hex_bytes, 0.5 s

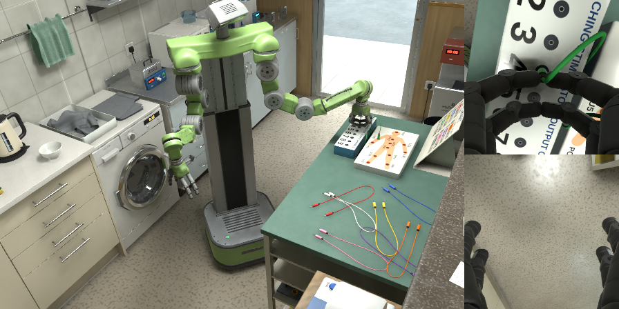R -334 1199 1470, 3 100 3, 71 0 -71, 126, tips 18 -74 147, 18 74 147, -18 74 147, -18 -74 147. L 583 1225 1933, 7 98 20, 95 0 -31, 3, tips 18 10 129, 18 -9 129, -18 -6 129, -18 6 129. Base. Camera 2111, -5 57 82, 100 9 0

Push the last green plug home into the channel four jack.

7F17F28048008008000008008008008008008008008008008008008007D17E28AD800800800FFF8008048028007F97FE8007F67FE8008047FE800800800
